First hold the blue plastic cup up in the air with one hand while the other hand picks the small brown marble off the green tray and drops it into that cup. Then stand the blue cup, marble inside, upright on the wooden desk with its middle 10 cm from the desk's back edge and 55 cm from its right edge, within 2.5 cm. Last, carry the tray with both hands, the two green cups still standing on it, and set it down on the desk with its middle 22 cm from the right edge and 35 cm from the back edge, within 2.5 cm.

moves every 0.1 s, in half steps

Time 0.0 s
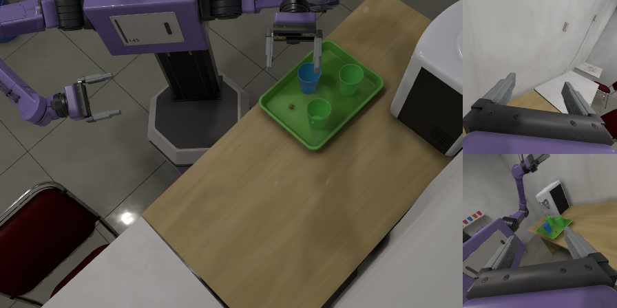C567 R391776408597507522518534408094e282755457 L511726388493510401400496507094e539786490

hold
R513508501 L502508507503504497500
R530518502497500500500 L505524515505508494500
R560536502493500499500 L511548530512516489500
R588552502489500501500 L516572546519524485500
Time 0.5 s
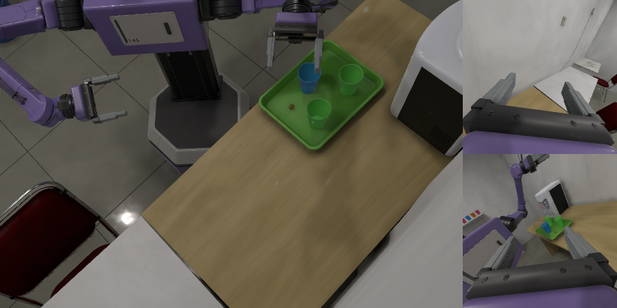C567 R396779408597507522518532407094e283755454 L512731390488514402401499512094e539788492

R609566502487500499500 L521588558523530480500
R621572504486502501500 L520596565526534480500
R624574504486502501500 L520598568524536478500
R624574504486502501500 L518600568527536478500
R622574503487502499500 L519600570527536478500
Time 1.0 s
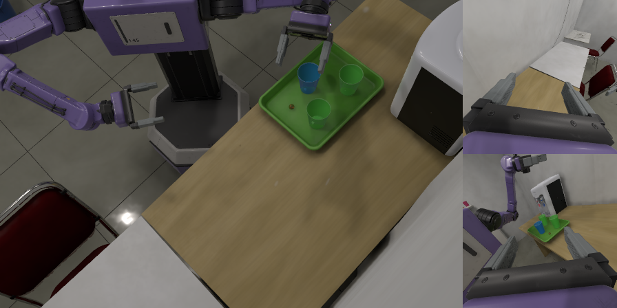C567 R420794409597510521518523404094e296756436 L516750404470533410407510535094e535799501

R624574504486502498500 L521600571527536478500
R624574504486502498500 L523600571527536478500
R624574504484502500500 L523600571528536477500
R624574504486502501500 L523600571528534477500e480500554
R622574503486502501500 L522600572527534475500
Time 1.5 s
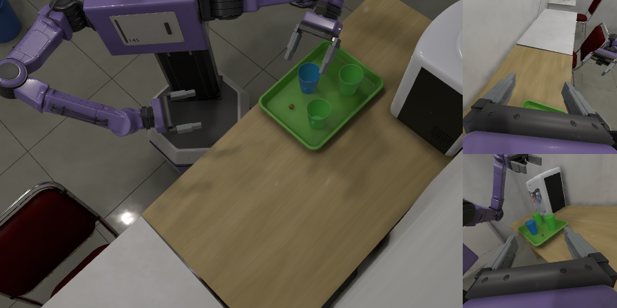C567 R445809410597511520518513403094e315767420 L521770418457553427420515558094e531804510

R622574503486502501500 L524600573525534477500
R622572503484502500500 L526600573527536478500
R622572503484502500500 L526600573527536478500
R622572503486502498500 L526600573528536477500
R606564502487502499500 L528598575528534477500
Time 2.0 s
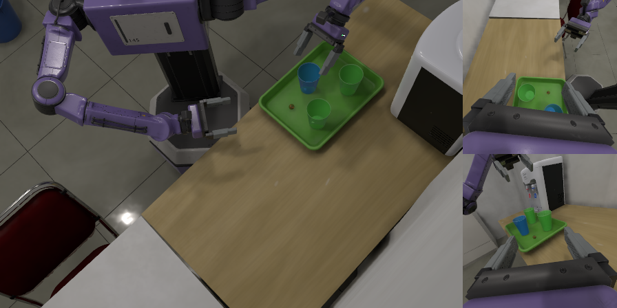C567 R470823410597513519519504402094e337782413 L526791432452571449439514578094e526801522

R584550501 L528596575528534477500
R552532501494502500500 L528596575528534477500
L528596575525536477500
R510506498497502500500 L528596575525534477500
L529594573525534477500
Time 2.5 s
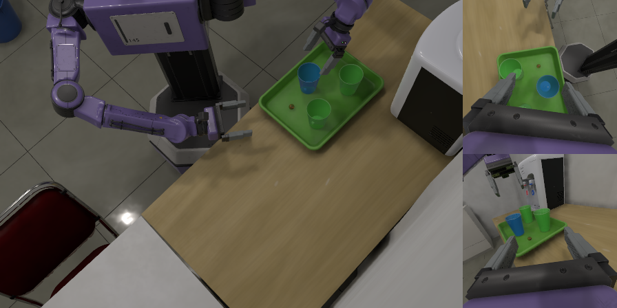C567 R479829411597514518518500402094e349789414 L532810447455586475461507592094e522792531

R500500500 L526580565523530480500
L520562550519524485500
L513540530512514489500
L505520515
hold
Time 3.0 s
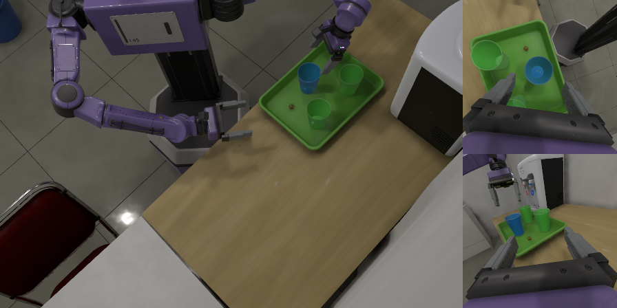C567 R479829411598514517518500402094e348789414 L535821455461591489474500597094e520785535

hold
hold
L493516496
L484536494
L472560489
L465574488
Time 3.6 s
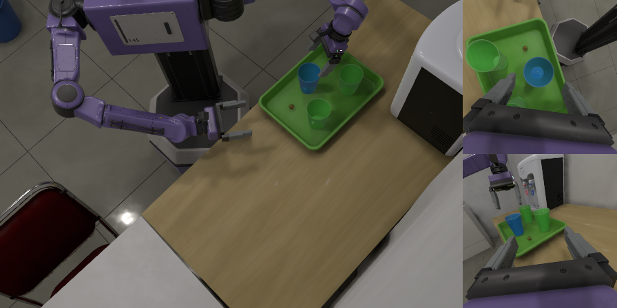C567 R479829411598514517518500402094e348789414 L533825455461591489474500597094e519787535

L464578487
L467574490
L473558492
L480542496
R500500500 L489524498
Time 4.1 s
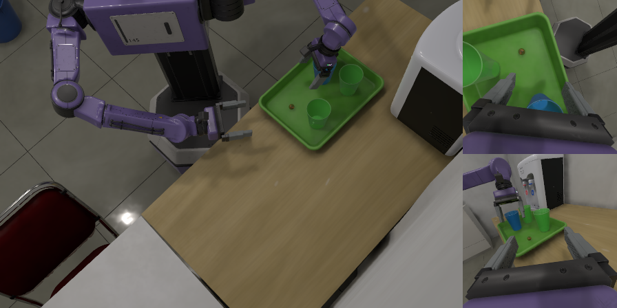C567 R479829411598514517518500402094e348789414 L527839452461591489474500597094e518793536

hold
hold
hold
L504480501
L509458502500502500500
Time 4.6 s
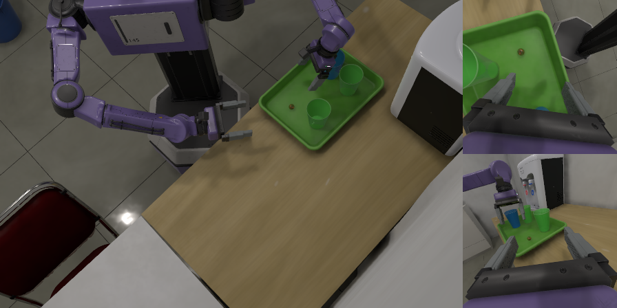C567 R479829411598514517518500402094e349789414 L526840452461591489474500596094e517794536

L522432508500504500500
L537422516501510498500
L564432530501520498500
L588452539501530496500
L602470547501536496500
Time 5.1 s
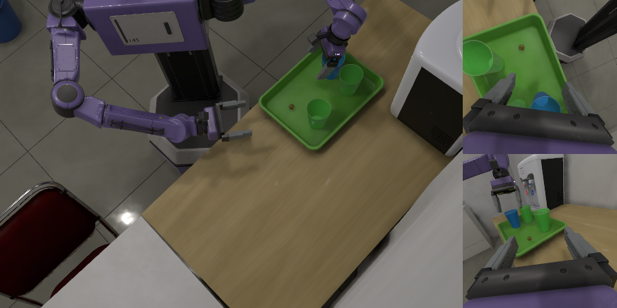C567 R479829411598514517518500402094e349789414 L535827456461592493483500598094e520785535

L602480547501538496500
L583488538500532497500
L560492528500524497500
L534496516
hold
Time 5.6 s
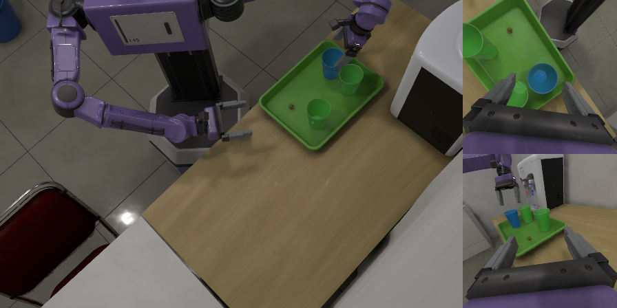C567 R479829411598514517518500402094e349789414 L551824463462593501503501600094e523775531

hold
hold
hold
L497506503500506497500
L496514505500512494500
L492526509499524489500
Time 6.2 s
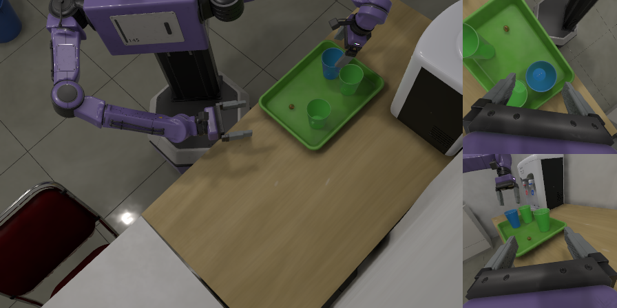C567 R479829411598514517518500402094e349789414 L552826464464593502507500600094e523775531

L489536509499532486500
L485546511498532485500
L484554510498526487500
L482556508498516493500
L485554505
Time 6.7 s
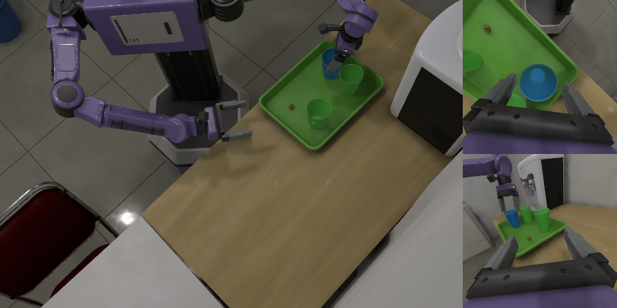C567 R479829411598514517518500402094e349789414 L549836466473596507525500597094e521776534

L489544504
L492532503
L495518503
L496508502
hold
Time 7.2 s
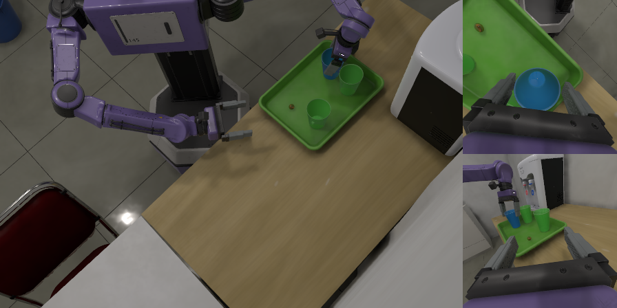C567 R479829411598514517518500402094e349789414 L547841467473596507526500597094e520779535

hold
hold
L500500500500500500476
hold
hold
hold
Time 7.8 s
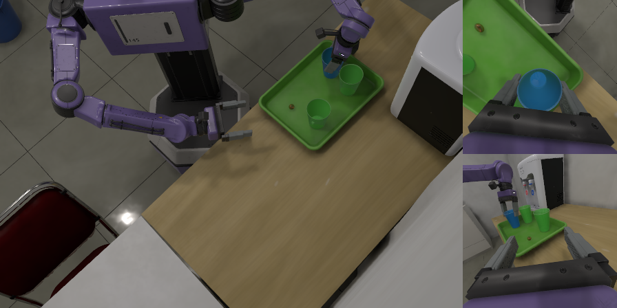C567 R479829411598514517518500402094e349789414 L547841467473596507526500597074e520779535

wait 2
L500484500
L497466497
L480448483500492500500
L459442465500482500500
L435450444500470500500
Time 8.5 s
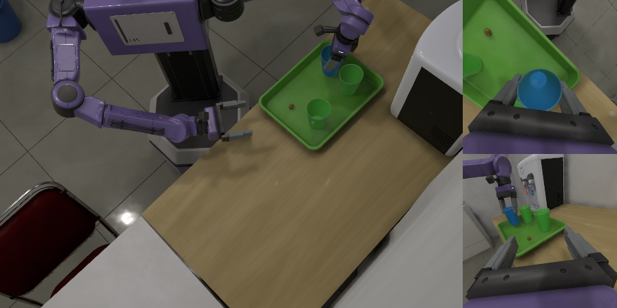C567 R479829411598514517518500402094e349789414 L545834464473596506522500597074e520777535

L420464430500464500500
L412478424500460500500
L409484421500458500500
L408484420500458500500
L408484420499458502500
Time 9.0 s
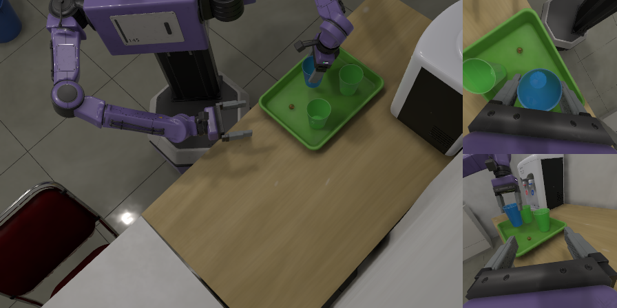C567 R479829411598514517518500402094e349789414 L528829450473596499495499600074e523785531

L407484421499458502500
L408484420499458502500
L408484420499458502500
L408484420499458502500
L409484421499456502500
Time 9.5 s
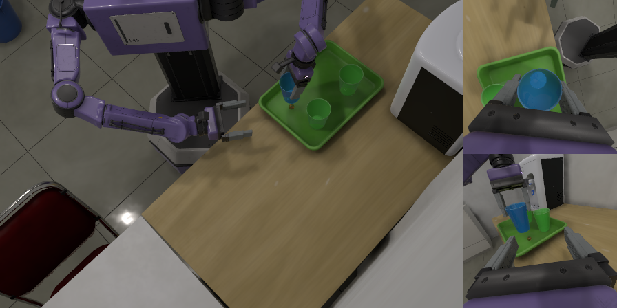C567 R479829411598514517518500402094e349789414 L510826434474596492466499594074e530792520

L409484421497456500500
L409484421498458499500
R503500503 L414484422498460499500
R521504510 L429488435499466502500
R543508521 L447490451499474502500
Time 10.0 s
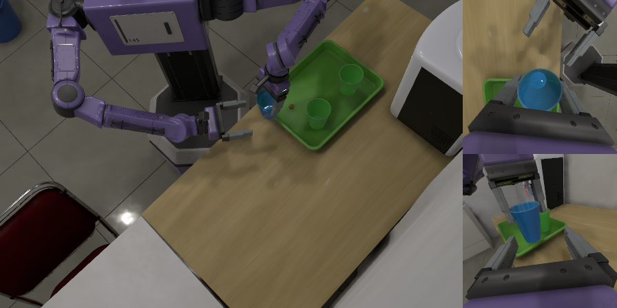C567 R479829411598514517518500402094e349790414 L492823418479596485441500581074e537791501

R570512532 L468494472
R586512538
R580512530 L495500496499498502500
R560508520
R533504508 L500500500
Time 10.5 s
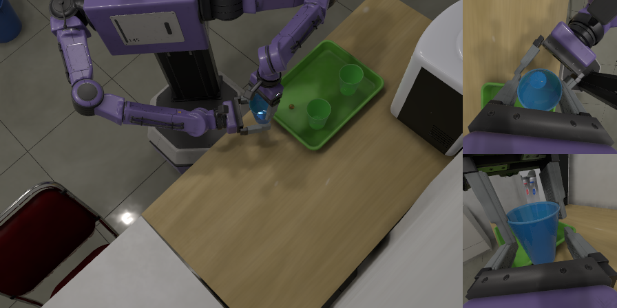C567 R494831417597514518518500402094e362794417 L488822415479596482436500577074e538789496

hold
hold
R500500500
hold
hold
R500500500500500500466
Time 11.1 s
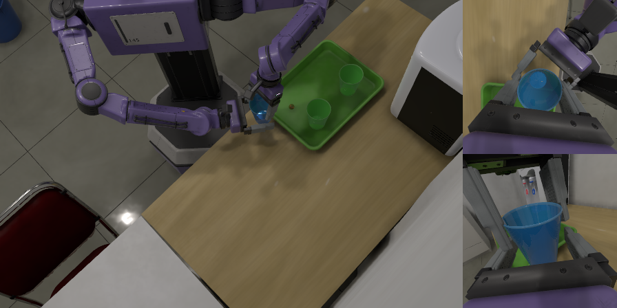C567 R496831417598514517518500402093e364794417 L488822415479596482436500577074e538789496

hold
hold
hold
hold
hold
L499500502500500500521
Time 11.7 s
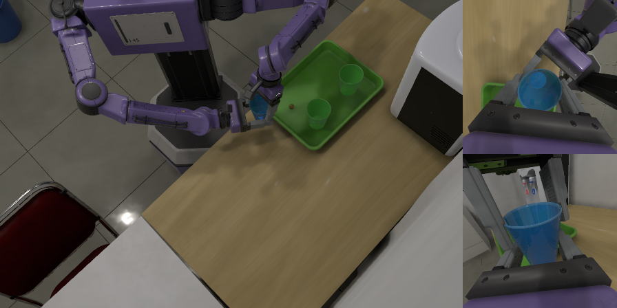C567 R496831417598514517518500402065e364794417 L488822415479596482436500577075e538789496

hold
hold
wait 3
L505476504
L515454510
L542446531499502502500
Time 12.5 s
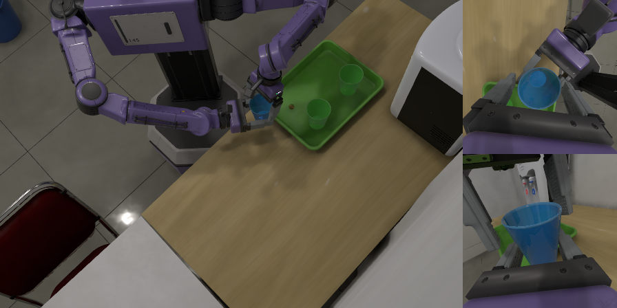C567 R496831417597514517518500402065e364794417 L489821415479596482436500577094e538789497

L569458552497506503500
L594482571496508505500e465536607
L606506582496510507500
L608532583498510506500
L599548575498510506500
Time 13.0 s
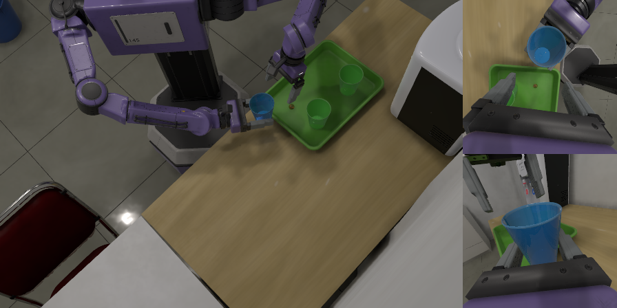C567 R496831417597514518518500402065e364794417 L506816428474595480440500580094e531796516

L578550560
L555542543499506502500
L531528525
hold
hold
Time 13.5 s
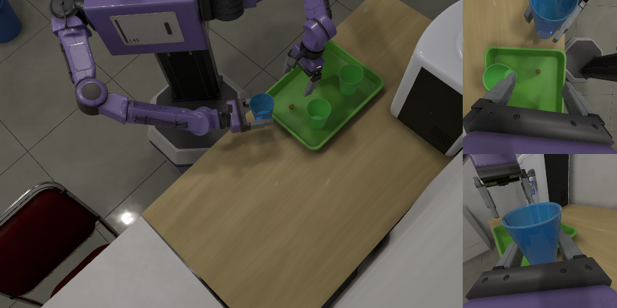C567 R496831417597514517518500402065e364794417 L517824437472594480443500582094e524797527

hold
hold
L497516497500500500460
L494536495500500500460
L488562492500500500467
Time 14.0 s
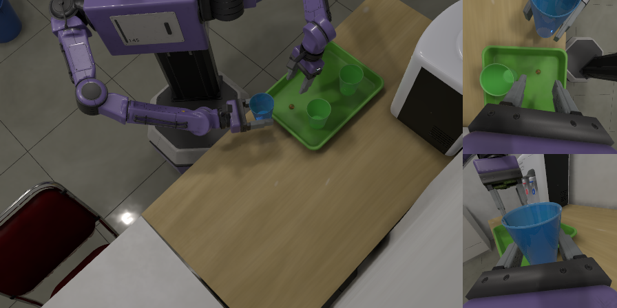C567 R496831417597514517518500402065e364794417 L517826436472594481443500582054e524798527

L485580490
L484590488
L484594488
L485594487
L484592488
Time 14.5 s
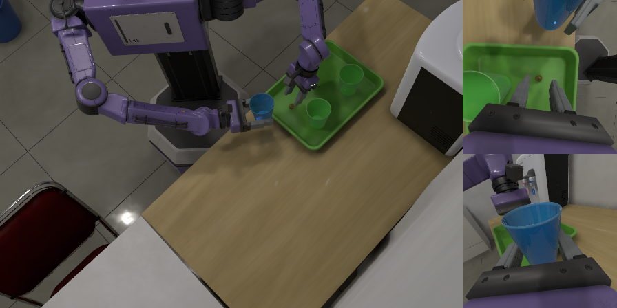C567 R496831417597514517518500402065e364794417 L514845434472594481443500582040e522801527

L485582490
L488570492
L492550493
L495534496
hold
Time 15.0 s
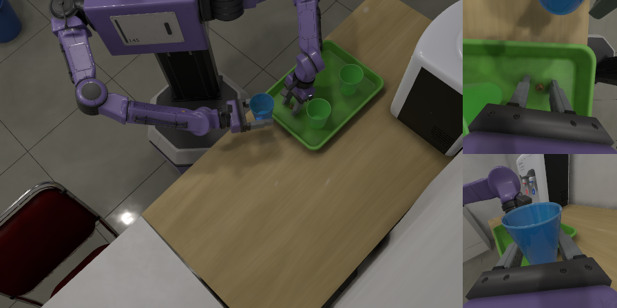C567 R496831417597514517518500402065e364794417 L512857432472594481443500582040e522804526

hold
hold
hold
L500502500500500500460
hold
hold
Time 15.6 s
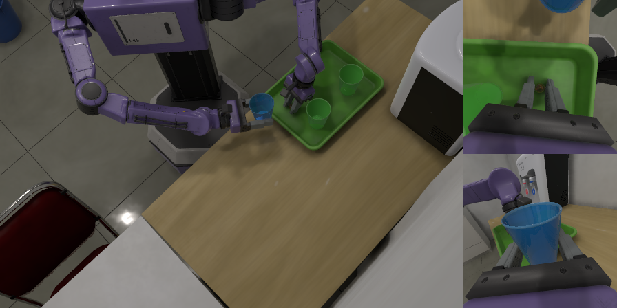C567 R496831417598514517518500402065e364794417 L512858432472594481443500582017e522804527

hold
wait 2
L502482501
L505460504
L504426501499498502500
L500400500497496503500
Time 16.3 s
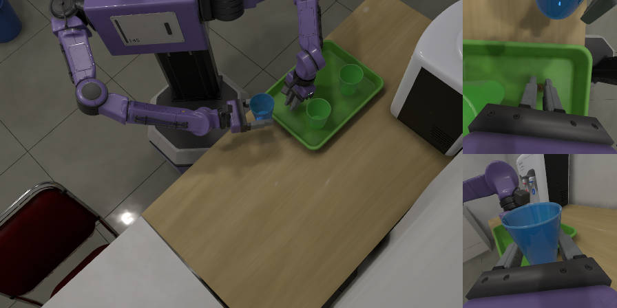C567 R496831417597514517518500402065e364794417 L513853433472594480443500582017e522803527

L497382495496494507500
L494374492495494509500
L492372491495494509500
L491370489495494509500
L485372487495494509500
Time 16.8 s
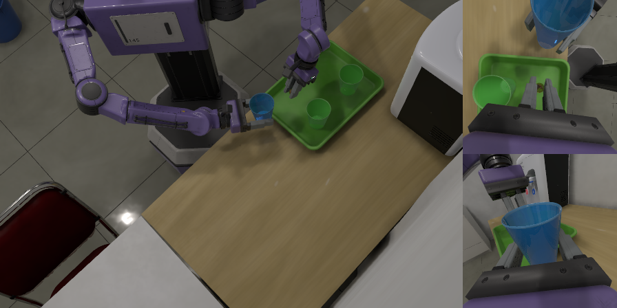C567 R496831417597514517518500402065e364794417 L512828431469592476439500579017e524801525

L477380480494494510500
L461412466492494509500
R502500501 L447448454493496508500
R512500508 L444480454495496506500
R528500516 L455496463
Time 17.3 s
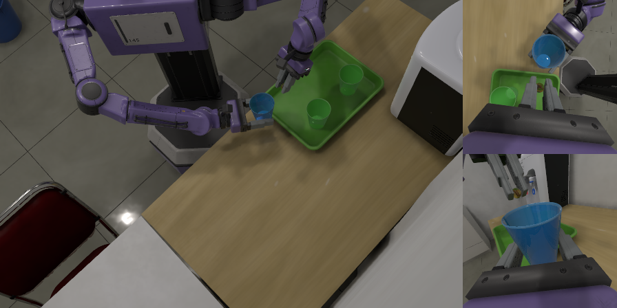C567 R496831417597514517518500402065e365794417 L504812425465589471436500577017e530800516

R552500529 L473500479
R567500539
R565500538 L497500497
R550500531
R530498518
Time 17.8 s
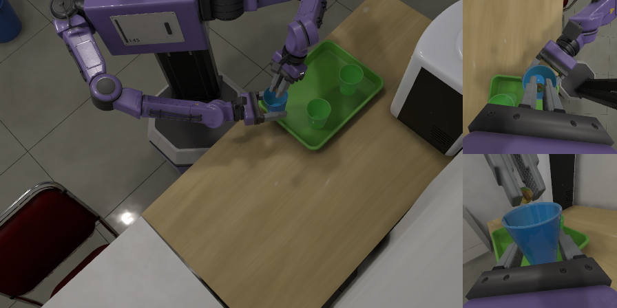C567 R508832424597514518518500402065e375796422 L501812422464588470436500577017e531800513

hold
hold
hold
L500500500500500500540
L500500500500500500540
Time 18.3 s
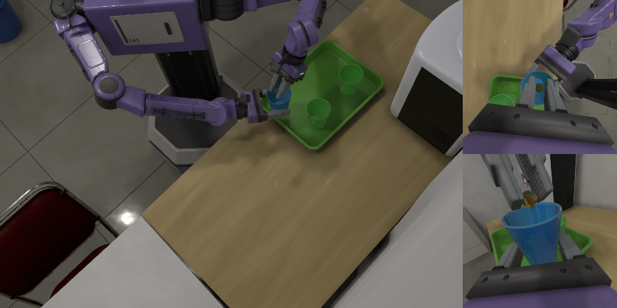C567 R509831425598514517518500402065e377796423 L501812422464588470436500577037e531800513

L500500500500500500540
L499500502500500500537
hold
hold
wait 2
L498510499
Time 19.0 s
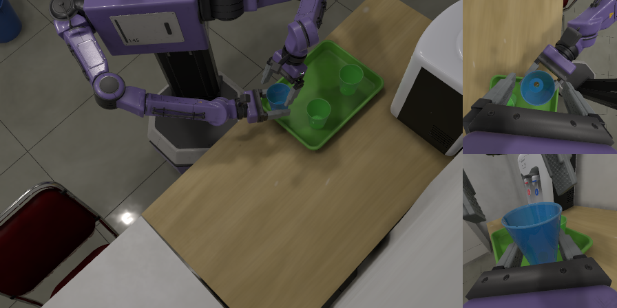C567 R509831425597514517518500402065e377796423 L501812422464588470436500577094e531800513

L498524499
L498538499
L498546499
L500544500
L500536500
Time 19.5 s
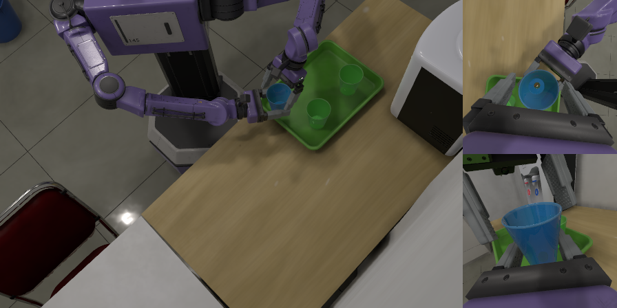C567 R509831425597514517518500402065e377796423 L501818422464588470436500577094e530802516

L500522500
hold
hold
hold
hold
L499500502500500500476
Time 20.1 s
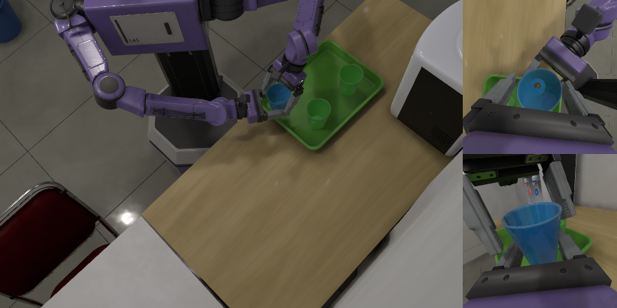C567 R509831425597514517518500402065e377796423 L501822422464588470436500577094e529802517

hold
hold
hold
hold
hold
R500500500500500500529
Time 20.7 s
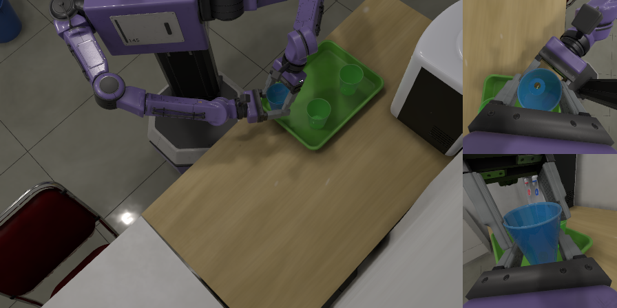C567 R509831425597514518518500402065e377796423 L501822422464588470436500577073e529802517

hold
hold
R500500500
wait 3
R466496494 L508486491500496500500
R430490489 L518470479500490500500
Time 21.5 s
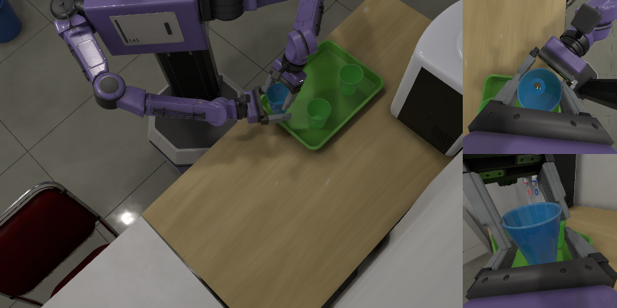C567 R509831425597514518518500402094e376796422 L501822422464588470436500576073e529802517

R392484481502502501500 L538444459500478500500
R374480480506506502500 L554426441500470500500
R386484488513514509500 L571424424500460500500
R411488499521522516500 L583436416500454500500
R444494512527528521500 L589456410498450499500
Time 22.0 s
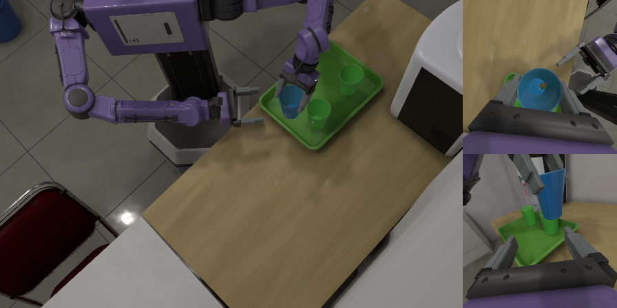C567 R489829422598516513513504401094e352799416 L510810412469588465423499564073e535797506

R467498516529530525500 L593474408498450499500
R479500519530532526500e479568524 L593488408498450499500
R483500517531532525500 L596496408498450499500
R486502519531532525500 L596500408498450499500
R486502519530534523500 L594500410500448497500
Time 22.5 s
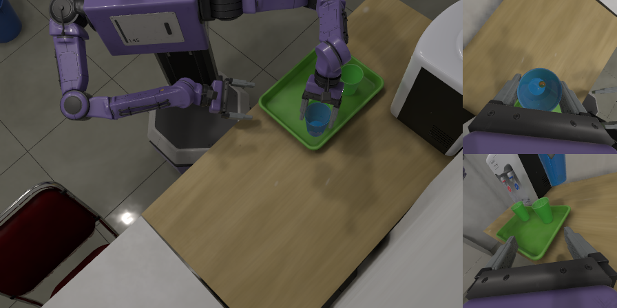C567 R482829425594533496486527405094e347811420 L531806392484588456405499531073e539789493

R487502521530534523500 L594500410500448497500
R487502521530534523500 L594500410500448497500
R487502521530532523500 L594500410497450497500
R486502522529532525500 L596502411497450497500
R486504522529532525500 L595508413497450497500
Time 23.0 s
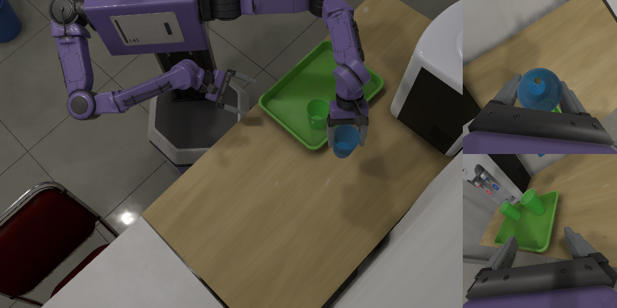C567 R480829429586548485463540416094e351813421 L547805375499589454400499500073e539779479

R489506522530532526500 L593516414498448499500
R496518520529532525500 L592536416500450497500
R507526517526528522500 L586560419500452497500
R518534507518520516500 L575588432500460497500
R524534500 L561610445498468499500
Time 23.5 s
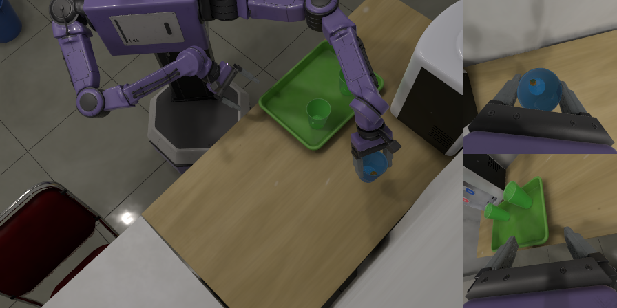C567 R479832433573565479439547436094e360810421 L566812358515589457406499466073e535770460

R518526497 L547622461497476497500
R510514498 L533622471498482499500
L522606484498488499500
L512588492
L504562498
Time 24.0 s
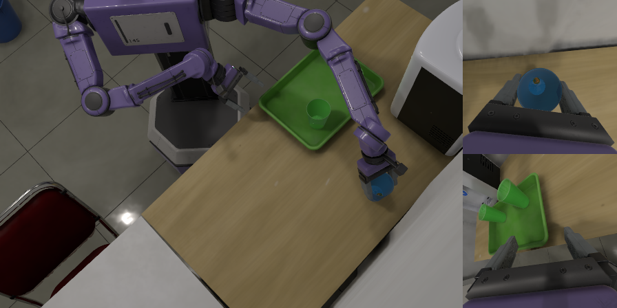C567 R482836432570568478436547439094e363811423 L574836350522589459412499452073e530776450

L502540501
hold
hold
hold
hold
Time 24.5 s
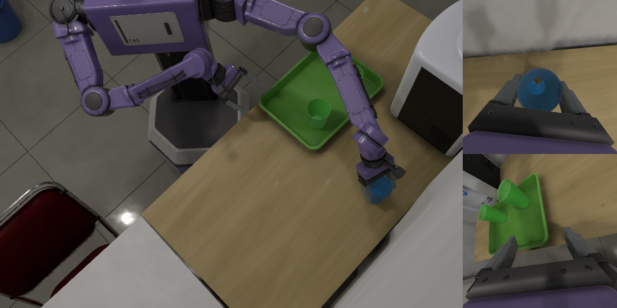C567 R482836432570568478436547439094e363811423 L574841350522588459412500452073e530777449

R500500500500500500460 L499500502501500498521
R500500500500500500460
R500500500500500500460 L500500500
R500500500500500500467 L500500500
hold
